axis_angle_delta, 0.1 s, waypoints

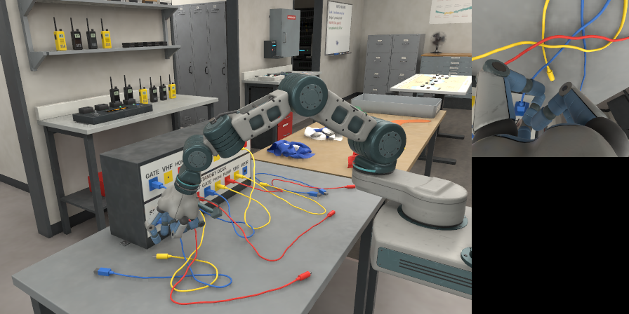R 629 357 67, 36 11 -93, 42 87 27, 34, tips 0 -25 127, -23 0 98, 0 29 157, -28 0 157. Base. Camera -8 963 571, 54 -78 -31, -83 -56 -2

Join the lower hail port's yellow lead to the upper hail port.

position: 0.0 0.0 -0.3; rotation: 0.96 0.25 0.13 0.1; gripper: 3.5; index: 0.0 0.0 0.0; middle: 0.0 0.1 -0.1; ring: 0.0 0.0 0.0
base: 0.0 0.0 0.0
